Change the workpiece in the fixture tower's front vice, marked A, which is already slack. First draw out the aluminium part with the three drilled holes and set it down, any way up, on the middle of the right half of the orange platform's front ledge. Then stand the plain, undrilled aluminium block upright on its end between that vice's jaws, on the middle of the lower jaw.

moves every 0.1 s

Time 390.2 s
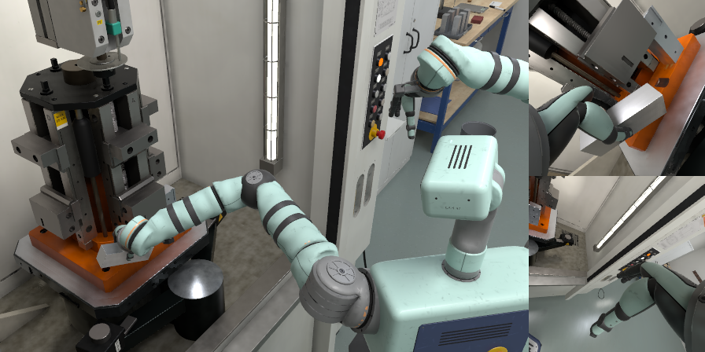C534 R575630495500600500483500599081t513490603i518589604m503590605e650612477 L412727501477596516553526419029t513482604i518441605m504440605e500670490

L515483493498512515500e513494505
L516481496498511515500
L516480498498511515500
L515479500498511515500
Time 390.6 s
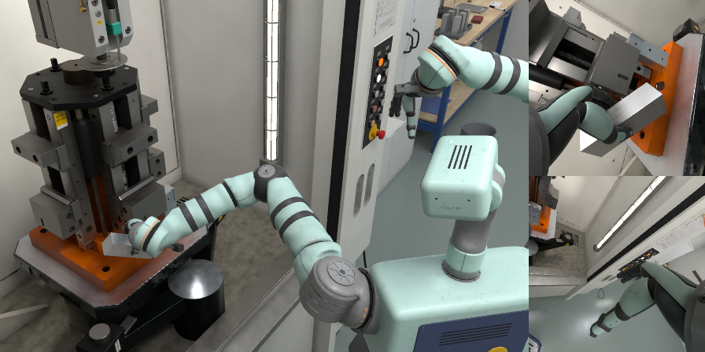C534 R575630495500600500483500599081t513490603i518589604m503590605e650612477 L418720501458589518531533411029t514482604i518441605m504440605e506668493

L515480501498511515500
L515479503498512514500
L515479504498512514500
L514479505498511515500
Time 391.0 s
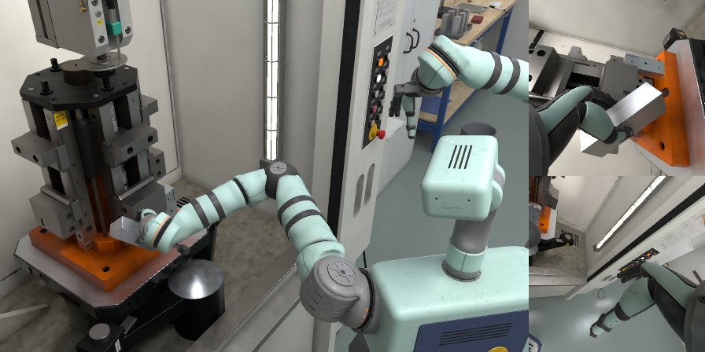C534 R575630495500600500483500599081t513490603i518589604m503590605e650612477 L423712503442578524507534406029t514482604i518441605m504440605e512668495

L514479507498511515500
L514479508498511515500
L513479509498511515500
L512479510498511515500
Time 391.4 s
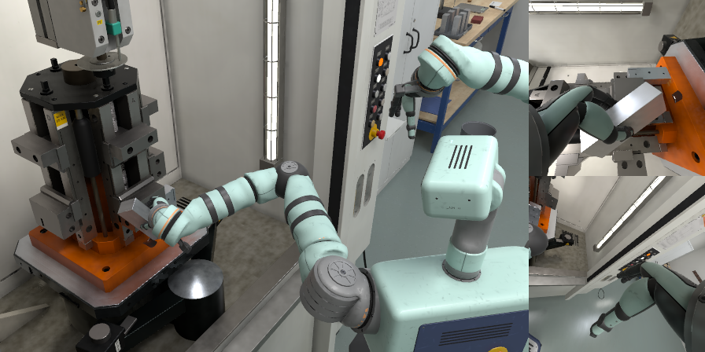C534 R575630495500600500483500599081t513490603i518589604m503590605e650612477 L427704508430564532484529406029t515482605i518441605m504440605e518669497

L511479510498511515500e509500502
L511479510498511515500e506500501
L510479510498511515500e505501501
L509479511498512516500e503503501
